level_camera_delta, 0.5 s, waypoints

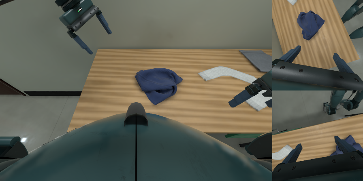R 368 288 157, 0 100 0, -100 0 0, 110. L -147 219 401, 42 91 0, -54 24 -80, 110. Base. Head 0 54. Camera 1337, 0 81 58, 100 0 0

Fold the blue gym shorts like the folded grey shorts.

R500500500 L456590544467457464500 B500500500 E501500
